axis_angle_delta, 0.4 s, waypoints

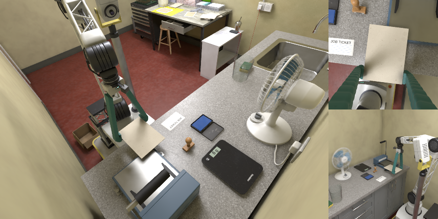R 411 -78 72, 0 3 -100, 1 -100 -3, 147. Camera 996 -294 781, -56 42 -72, 68 73 -9

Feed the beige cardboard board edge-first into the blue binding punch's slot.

position: 0.6 -8.3 -0.3; rotation: -0.98 0.18 -0.03 1.7; gripper: 14.4
